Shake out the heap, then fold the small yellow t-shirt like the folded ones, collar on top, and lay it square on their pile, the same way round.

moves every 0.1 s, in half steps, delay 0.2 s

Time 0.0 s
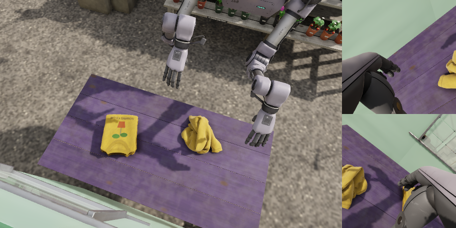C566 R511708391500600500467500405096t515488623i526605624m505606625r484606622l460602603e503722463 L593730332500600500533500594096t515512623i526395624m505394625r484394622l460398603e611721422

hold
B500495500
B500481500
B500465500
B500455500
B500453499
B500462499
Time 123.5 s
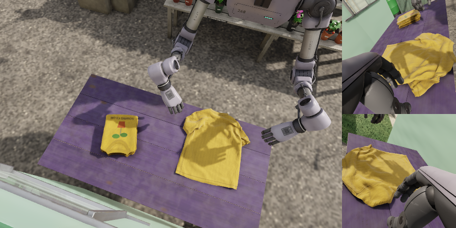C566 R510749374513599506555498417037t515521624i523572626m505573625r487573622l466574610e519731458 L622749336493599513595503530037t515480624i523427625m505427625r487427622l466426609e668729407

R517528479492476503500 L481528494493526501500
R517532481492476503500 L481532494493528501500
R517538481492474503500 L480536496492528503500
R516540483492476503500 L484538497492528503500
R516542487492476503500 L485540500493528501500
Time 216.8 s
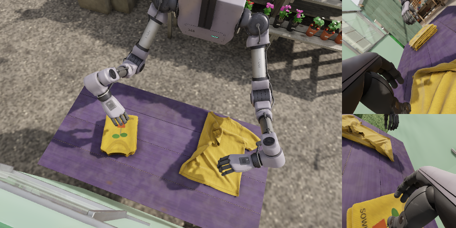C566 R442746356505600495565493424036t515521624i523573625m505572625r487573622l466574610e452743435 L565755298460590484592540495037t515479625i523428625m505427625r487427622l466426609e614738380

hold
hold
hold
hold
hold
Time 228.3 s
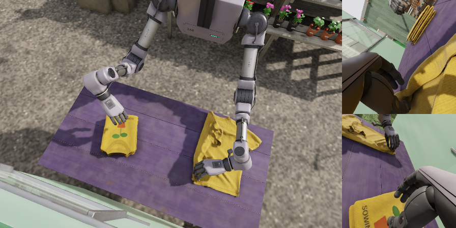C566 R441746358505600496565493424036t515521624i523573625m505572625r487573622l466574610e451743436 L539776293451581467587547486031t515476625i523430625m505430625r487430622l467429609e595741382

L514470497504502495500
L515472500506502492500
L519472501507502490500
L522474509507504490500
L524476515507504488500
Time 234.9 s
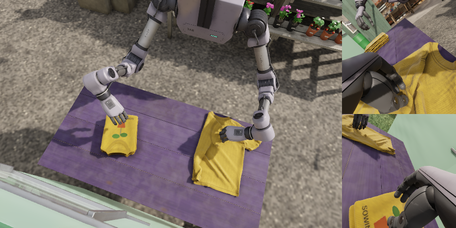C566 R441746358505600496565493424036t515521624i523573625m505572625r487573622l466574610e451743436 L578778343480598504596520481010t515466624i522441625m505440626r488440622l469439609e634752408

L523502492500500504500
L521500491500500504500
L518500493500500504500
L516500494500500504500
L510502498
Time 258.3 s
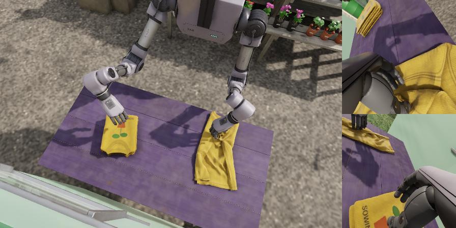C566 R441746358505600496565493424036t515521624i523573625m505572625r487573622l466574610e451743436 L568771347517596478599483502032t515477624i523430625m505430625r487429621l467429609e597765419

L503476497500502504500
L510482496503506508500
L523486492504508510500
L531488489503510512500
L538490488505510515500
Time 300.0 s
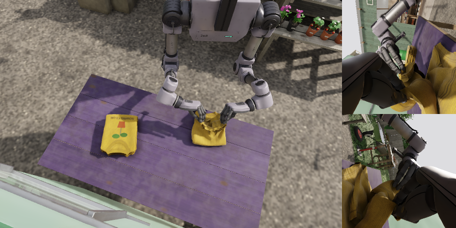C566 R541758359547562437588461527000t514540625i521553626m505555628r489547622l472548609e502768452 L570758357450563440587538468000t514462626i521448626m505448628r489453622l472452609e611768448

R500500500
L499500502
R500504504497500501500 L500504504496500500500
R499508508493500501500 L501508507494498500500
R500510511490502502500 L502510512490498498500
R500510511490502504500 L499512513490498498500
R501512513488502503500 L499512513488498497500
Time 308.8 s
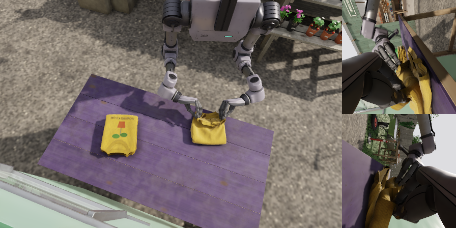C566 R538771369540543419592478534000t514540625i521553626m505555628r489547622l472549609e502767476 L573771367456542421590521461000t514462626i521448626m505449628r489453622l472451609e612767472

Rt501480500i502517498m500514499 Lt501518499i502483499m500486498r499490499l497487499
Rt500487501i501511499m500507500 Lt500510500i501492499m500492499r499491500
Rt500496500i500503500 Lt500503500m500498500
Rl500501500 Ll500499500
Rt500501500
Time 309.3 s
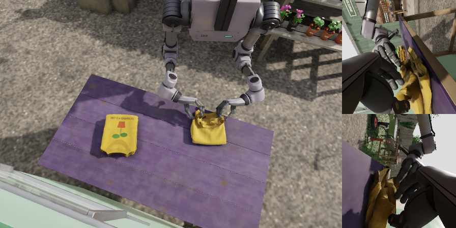C566 R538771369540543419592478534032t515523624i523571625m505570625r487569622l467570610e502767476 L573771367456542421590521461032t515477624i523429625m505430625r487433622l467430609e612767472

Ri500499500
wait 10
R495484511504500500500 L504484510504500500500
R491468522509500499500 L510468522509500499500
R485460524511502500500 L512460523513498501500
R482460516513502499500 L513460514514498502500
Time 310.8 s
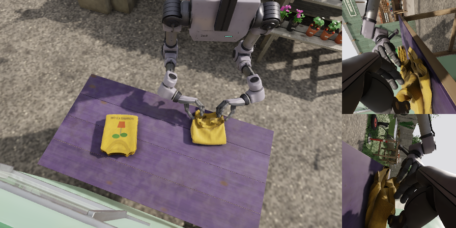C566 R538770369540543419592478534032t515523624i523570625m505570625r487570622l467571610e501767477 L574770367456543421590521461032t515477624i523429625m505430625r487430622l467429609e613767473

R480458502518504499500 L515458500517496501500
R476456490520506498500 L520456489522492500500
R473458482523510497500 L524458484523490501500
R471462477523510497500 L526462485523490501500
R471470475525510497500 L529470484525490502500
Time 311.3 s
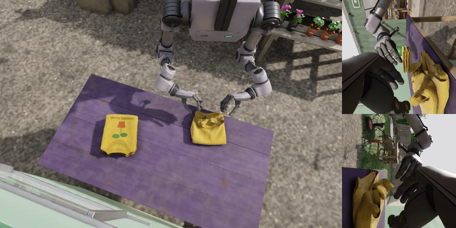C566 R532758372538556426592472526032t515523624i523570625m505570625r487570622l467571610e488766472 L578759370459556428591528470032t515477624i523429625m505430625r487430622l467429609e620768467

R474476474525512497500 L526476480524488504500
R477482473523514497500 L525480476523486503500
R479486472520514498500 L522484474522486500500
R477488471520514498500 L519488471522486500500
R480490470520514498500 L516490468519486501500
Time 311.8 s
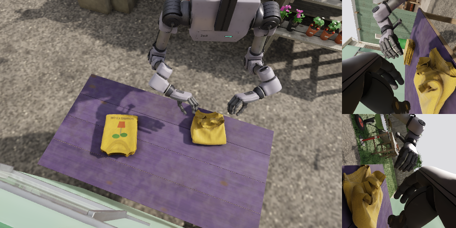C566 R526752367533569435593466511032t515523624i523570625m505570625r487570622l467571610e480765462 L585753366464568436593534484032t515477624i523430625m505430625r487430622l467429609e629767458

R482492471520512500500 L516492468519488501500
R486494472518512499500 L514494471517490501500
R487496475513510499500 L512496472515490500500
R490498478512508498500 L508498475511492500500
R494498489 L504500486506496500500
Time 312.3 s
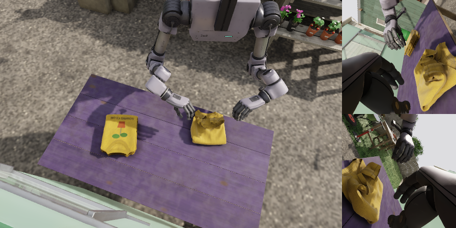C566 R520750359526580446593464492032t515523624i523570625m505570625r487570622l467571610e478764450 L590750357471580447593536502032t515477624i523430625m505430625r487430622l467429609e630766445

hold
L502500501
hold
R499500497502502501500t500498500i500502500m500502500r500503500l499502500 L500500500500498500500t500502500i500498500m500497500r500497500l499497500
R500500494504504500500t500495500i501506500m500505500r499506500l499506500 L498500495504496500500t500506500i501494500m500494500r499494500l499494500
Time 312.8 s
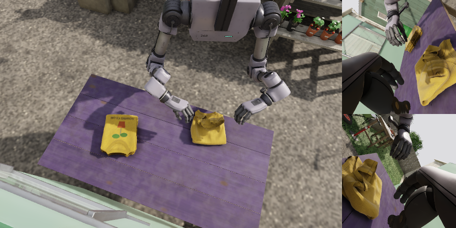C566 R519750357526582448592464488032t515523624i523570625m505570625r487570622l467571610e478764448 L591750355472582450593536507032t515477624i523430625m505430625r487430622l467429609e630766443

R501500492510506498500t500491500i501509500m500509500r499509500l498509500 L497500492510494502500t500509500i501492500m500491500r499491500l498491500
R500498489512506497500 L496498490514492504500
R501498487513508495500 L496498490514492504500
R502500486515510495500 L495500487516492504500
R504502484518512494500 L495502485517490505500
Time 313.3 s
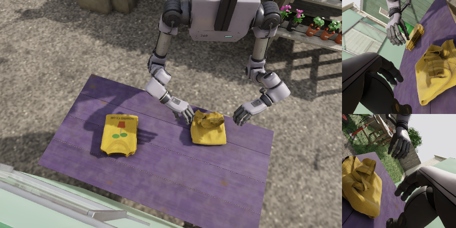C566 R519750355525584452591463483047t515516624i523578625m505578625r486578622l465579610e481764445 L590750354473584453592536513047t515484624i523422625m505422625r486422622l465421609e627766440

R507502483518510494500 L494502484518488503500
R505502483519512495500 L492500484518488503500
R503502482519512495500 L489502485519488506500
R507502483520512493500 L492502484521486507500
R510504482522514494500 L492504484522486505500
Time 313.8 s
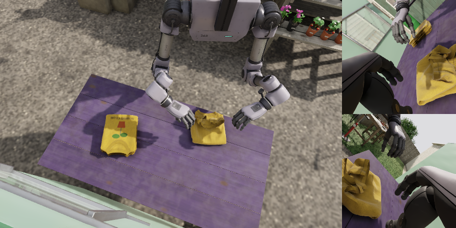C566 R520751351525590465587463466050t515514624i523579625m505580625r486579622l465580610e489764437 L588751350473590466589537528050t515486624i523421625m505421625r486420622l465420609e619765433

R510504481522514494500 L488504482522486505500
R510506481522514494500 L488506482524486506500
R510508481525514493500 L486508481524486506500
R512508481525516493500 L486508481524486506500
R513508479525516493500 L486508481524484506500
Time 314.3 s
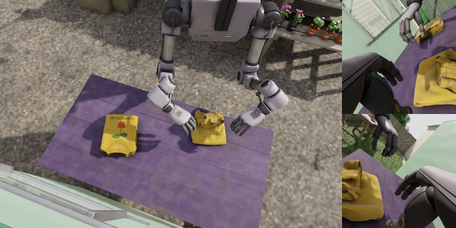C566 R522752347527594479580466451050t515514624i523579625m505580625r486579622l465580610e496763431 L586752346472594480583534545050t515486624i523421625m505421625r486420622l465420609e612763428

R515510480523516492500 L487510479526484506500
R515512480525514493500 L484512480526484506500
R515512480525514493500 L484512480524486506500
R515512480523516492500 L484512482524486506500
R516514483522516494500 L485514483524486506500
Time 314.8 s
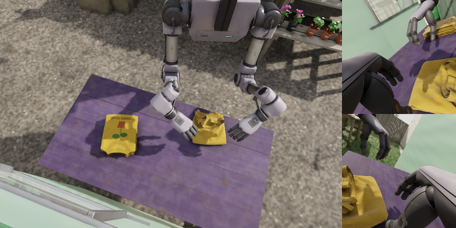C566 R526755343532595496570474434050t515514624i523579625m505580625r486579622l465580610e503761425 L582755342468595498573526563050t515486624i523421625m505421625r486420622l465420609e606760422

R518514484524514495500 L485516483524484506500
R518514484523514492500 L484514482522484505500
R516516483523514492500 L484514482521486507500
R515518485520516493500 L483516484521486507500
R519520486518516493500 L485520485518484508500
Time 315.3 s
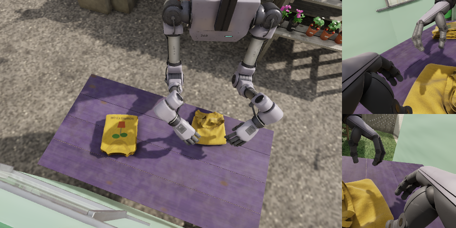C566 R531758339539592512559485421050t515514624i523579625m505580625r486579622l465580610e508758420 L578758338463592513563514576050t515486624i523421625m505421625r486420622l465420609e602758418

R521526487515516491500 L480526485514482508500
R521532487512518492500 L478534486511482509500
R520536489510518491500 L479538489511482509500
R516540492508516492500 L485540494510484507500
R510542496505510493500 L490540498507490505500
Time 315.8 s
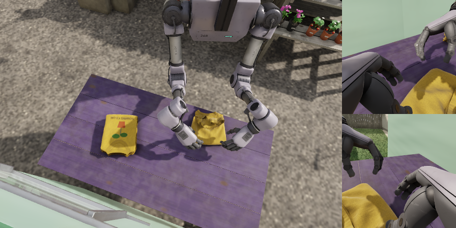C566 R536764335548586520546495411050t515514624i523579625m505580625r486579622l465580610e513757419 L572764334454586521551506586050t515486624i523421625m505421625r486420622l465420609e599757417

R507542499503506497500 L493542501503494503500
R504544502 L496544500
R504542502 L497542501
R500526500 L499526502
R500510500 L500510500
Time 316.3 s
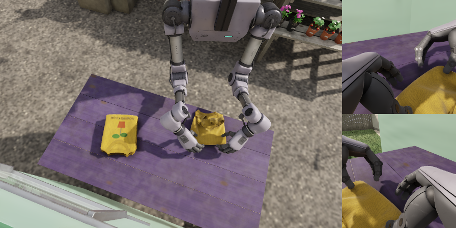C566 R539775334553582520538498408050t515514624i523579625m505580625r486579622l465580610e515759423 L569775333448583522543503590050t515486624i523421625m505421625r486420622l465420609e598759421

hold
R500500500 L500500500
hold
hold
hold
Lt500500501
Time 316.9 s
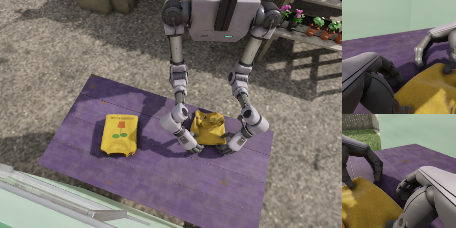C566 R539778334553583520538498408050t515514624i523579625m505580625r486579622l465580610e515760424 L569778334448583522543503590050t515486624i523421625m505421625r486420622l465420609e598759422

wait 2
Rt500504500i500497500m500497500r500497500l500498500 Lt500496500i500503500m500503500r500503500l501503500
Rt500506500i500495500m500495500r500495500l501497500 Lt500495499i500505500m500505500r500505500l501505500
Rt500506500m500495500r500494500l501497500 Lr500505500
Rt500505500i500495500m500495500r501494500l501497500 Lt500495500i500504500m500505500r501506500l501505500
Rt500504500i500495500m500495500r501494500l501497500 Li500504500m500505500r501506500l501505500
Rt500504500i500495500m500495500r501494500l501497500 Lt500497500i500504500m500505500r501506500l501505500
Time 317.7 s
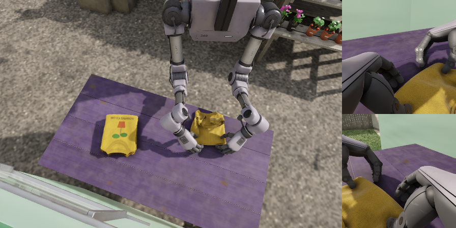C566 R539778334553583520538498408041t515519624i523575625m505575625r487575622l466577610e515760424 L569778334448583522543503590041t515481624i523425625m505425625r487425622l466424609e598759422

Rt500504500i500495500m500495500r501494500l501496500 Lt500496500i500504500m500505500r501506500l501505500
Rt500504500i500495500m500495500r501494500 Lt499495500i500504500m500505500r501506500l501505500
Rt500504500i500495500m500495500r501494500l501496500 Li500504500m500505500r501506500l501505500
Rt500505500i500495500m500495500r501494499l501496500 Lt500495500i500504500m500505500r501506500l501505500
Rt500505500i500495500m500495500r501494499l501496500 Lt500495500i500504500m500505500r501506499l501505500
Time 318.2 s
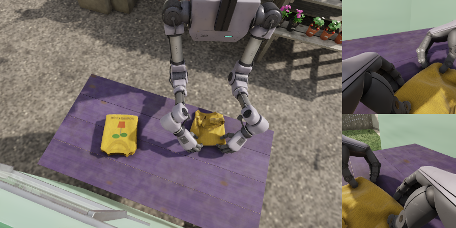C566 R539778334553583520538498408027t515525625i522567625m505567625r488564622l467572610e515760424 L569778334448583522543503590028t515476625i522432625m505433625r488435622l468433609e598759422

Rt500505500i500495500m500495500r501494500l501495500 Lt500495500i500504500m500505500r501506499l501505500
Rt500505500i500495500m500495500l501495500 Lt500495500i500504500m500505500r501506500l501505500
Rt499505500i500495500m500495500r500495500l501494500 Lt500494500i500504500m500505500l501505500
Rt499506500i500495500m500495500r501494500l501494500 Lt500494500i500504500m500505500r500505500l501505500
Rt500506500i499495500m500494500l501494500 Lt500494500i500504500m500505500r501506500l501506500
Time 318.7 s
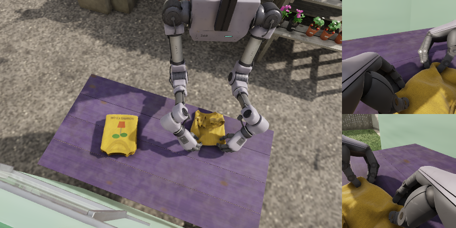C566 R539778334553583520538498408013t516531625i522559625m505559625r488556622l468564610e515760424 L569778334448583522543503590015t515469625i522438625m505441625r488444622l469440609e598759422

Rt500506500i499494500m500494500r500494500l501494500 Lt500494500i500505500m500506500r501506500l501506500
Rt500507499i499494499m500494499l501494500 Lt500494499i500505500m500506499r500505500l501506500
Rt500508499i499493499m500493499l501493500 Lt500493499i500505500m500506499l501505500
Rt500505499i499493499m500493499r500498499l501493499 Lt500493499i500505500m500507499
Rt502519494i499491497m500494497l501494499 Li499506500
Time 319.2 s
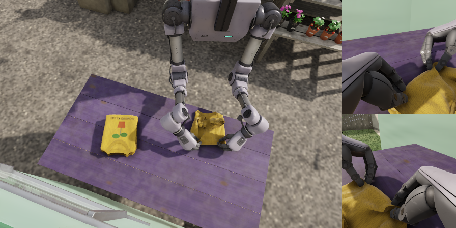C566 R539778334553583520538498408003t515535626i521554626m505554626r489549622l470556610e515760424 L569778333448583522543503590002t515462625i521444625m505447626r489451622l471448610e598759422

Rt504535485i499483492m500490494 Lt500497499i499506499m500503498
Rt507546475i498477489m500486492 Lt500496499i500504499m500504498
Ri498476488m500486492 Lt501482494i499508497m500508496
Lt503468485i499514493m500513494
Rm500485492 Lt505459476i498520489m500516491
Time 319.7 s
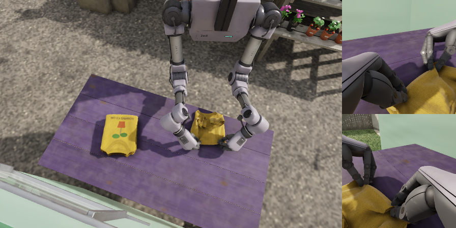C566 R539778334553583520538498408000t515537625i521551626m505553627r489548622l472548609e515760424 L569778333448583522543503590000t516461625i521450625m505448627r489452622l472451610e598759422

hold
hold
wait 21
R501500498 L501500498
R502500494 L502500494 B498499500
R502500490 L502500490 B495499500
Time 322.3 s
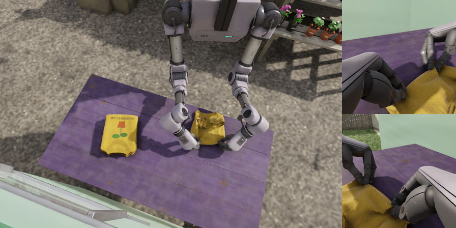C566 R539778334553583520538498408000t515538625i521551626m505553627r489548622l472548609e515760424 L569778333448583522543503590000t515457624i521450625m505447627r489452622l472451610e598759422

R503502488 L503502488 B493498500
R504502484 L504502484 B491497500
R507500479t507544476 L507500479 B490497500
R506500476 L506498474 B488497500
R506500474 L507502473 B487496500
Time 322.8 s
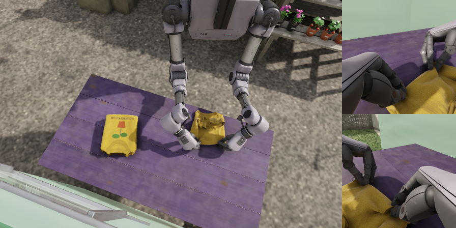C566 R539778334553583520538498408000t515538625i521551626m505553627r489548622l472548609e514758424 L569778333448583522543503590000t515457624i521450625m505447627r489452622l472451610e599758422

R507500473 L508500471 B486496500
R507500468 L506500470 B485496500
R508500466 L510500467 B484496499
R509500469 L511500470 B484495500
R506500470 L508500471 B484495500
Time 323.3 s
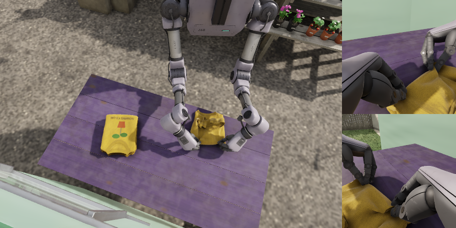C566 R539778333553582520538498408000t515538625i521551626m505553627r489548622l472548609e513755425 L569778333448583522543503590000t514457624i521450625m505447627r489452622l472451610e600755423

R507500468 L507500468 B484495500
R509500469 L508502471 B485496500
R508500471 L508500471 B486496500
R506500474 L507498473 B487497500
R506500476 L506500476 B489497500
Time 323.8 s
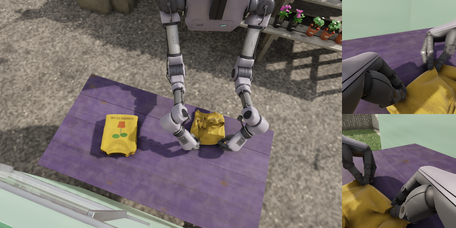C566 R539778334553582520538498408000t515538625i521551626m505553627r489548622l472548609e510750426 L569779333448583522543503590000t514457624i521450625m505447627r489452622l472451610e601751424

R505500483 L505500483 B491497500
R505500483 L504500484 B492497500
R504500486 L504500486 B493498499
L503502493
R501500498 L502500496
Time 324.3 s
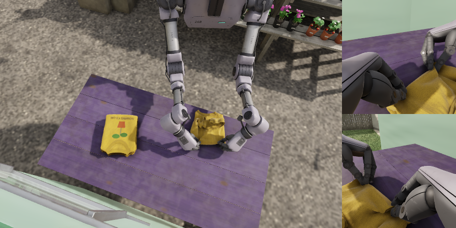C566 R539778334553583520538498408000t515538625i521551626m505553627r489548622l472548609e509745427 L569778333448583522543503590000t514457624i521450625m505447627r489452622l472451610e601746424

hold
hold
hold
hold
hold
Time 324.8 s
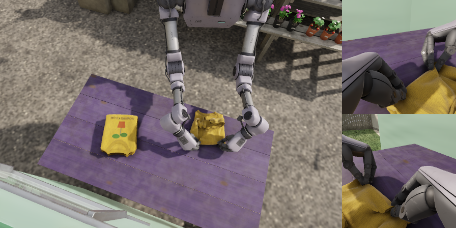C566 R539778334553583519538498407000t515538625i521551626m505553627r489548622l472548609e509745426 L569778333448583522543503590000t514457624i521450625m505447627r489452622l472451610e601746424

R500500500
L500498500t506464479i499519490m500515492l500499500
L502492501499500497500t503481490i500505496m500503496r499491501l499495501
L502484501500500496500t501510500i502484501m500488500r498478501l496480501
L502480501498500495500t501524501i503473501m500478500r497471500l494471500
L503478499498500495500t500532502i502477501m500481499l495478499
L502484501499500493500t500522501i501485500m500486498r499489499
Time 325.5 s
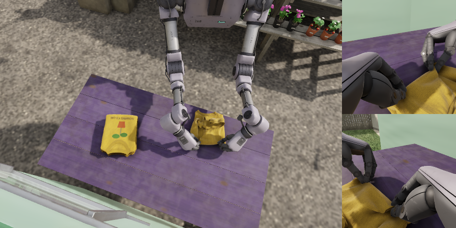C566 R539778334553583519538498407000t515538625i521551626m505553627r489548622l472548609e509745427 L569777333450584522543502590000t515455623i521446625m505444626r488443623l470445611e601746424

L499490502499500491500m500493498l499496499
L499494502497500492500t500502500
L499496502497502492500
L499498502499502491500
L497498501499502491500
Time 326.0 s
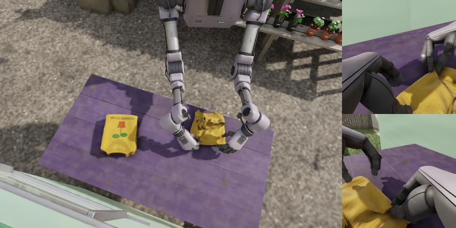C566 R539778334553583519538498407000t515538625i521551626m505553627r489548622l472548609e509745427 L569773333455587520543502590048t515485625i523422626m505422625r486422622l465421609e598745424

L497498503498500490500
L497498503498500490500
L498500504498502490500
L499500502498502490500
L497500501497500492500
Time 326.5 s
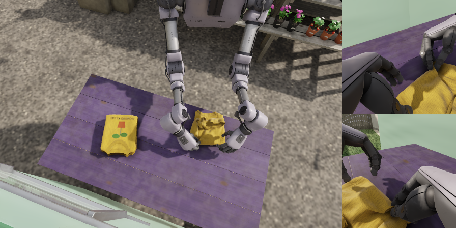C566 R539778334553583519538498407000t515538625i521551626m505553627r489548622l472548609e509745427 L569773334463591519544499590048t515485625i523422626m505422625r486422622l465421609e594745424

L497504503499500493500
L498510504499502493500
L498516504499502493500
L498522504498500495500
L498524504500500496500
